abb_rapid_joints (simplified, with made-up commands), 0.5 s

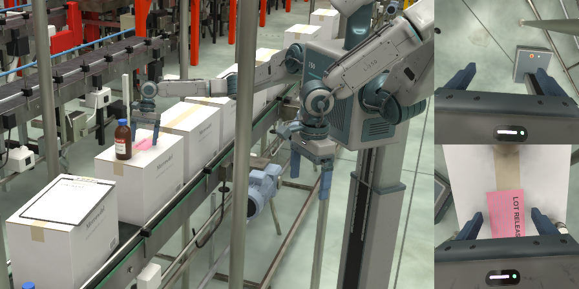R joints 11 61 65 74 -82 -66, 501 -704 282, 20 20 -96, 68 -73 -1, 88. L joints -16 145 122 133 -50 23, 450 377 582, 0 0 -100, 0 -100 0, 110. Torso joints 796. Camera 1171 1369 1178, -40 -83 -39, -90 42 3
T_ROB_R: MoveAbsJ [11.0,60.8,65.5,74.1,-81.8,-65.6], v10, fine, tool0;
T_ROB_R: g_MoveTo 88.2;
T_ROB_L: MoveAbsJ [-15.9,144.6,121.6,133.2,-49.9,23.4], v10, fine, tool0;
T_ROB_L: g_MoveTo 110.0;
Set_torso [796.3];

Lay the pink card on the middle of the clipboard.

T_ROB_R: MoveAbsJ [11.1,60.2,64.9,73.5,-81.6,-66.0], v10, fine, tool0;
T_ROB_L: MoveAbsJ [-15.9,144.7,121.6,133.3,-49.9,23.4], v10, fine, tool0;
